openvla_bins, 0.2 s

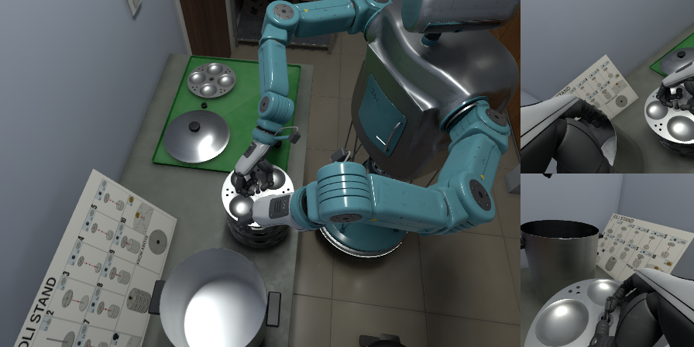R -6 52 912, 24 86 46, -91 36 -19, 8, tips 18 31 107, 18 62 108, 6 45 63. L 35 97 665, 14 44 89, 99 2 -17, 96, tips 15 12 123, 21 -106 124, 4 -106 125. Base. Camera 989, -2 -52 -86

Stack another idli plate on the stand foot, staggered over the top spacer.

128 128 128 128 128 128 0 128 127 129 128 129 129 128 128 128 128 128 128 128 128 128 255 128 128 128 128 128 128 128 128 128 128 128 128
